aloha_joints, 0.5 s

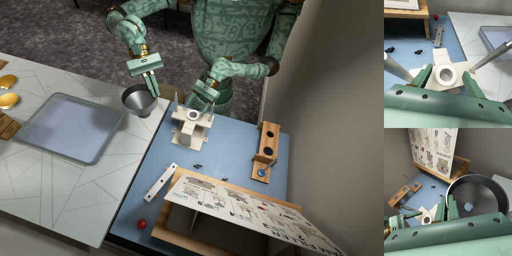R joints 54 64 -32 109 95 -73 -155, 569 -315 368, 67 37 -64, 48 -88 0, 5. L joints 43 -4 -64 90 29 -78 -125, 485 -169 176, 59 -49 -65, -64 -77 0, 72. Torso joints 350. Base. Camera 1012 -210 875, -52 4 -85, -1 100 5
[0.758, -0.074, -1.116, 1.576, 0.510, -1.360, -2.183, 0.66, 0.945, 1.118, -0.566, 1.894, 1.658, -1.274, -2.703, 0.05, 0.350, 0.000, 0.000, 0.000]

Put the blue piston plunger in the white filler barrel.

[0.602, 0.048, -1.066, 1.858, 0.424, -1.592, -2.007, 0.66, 0.946, 1.118, -0.566, 1.897, 1.655, -1.276, -2.701, 0.00, 0.350, 0.000, 0.000, 0.000]
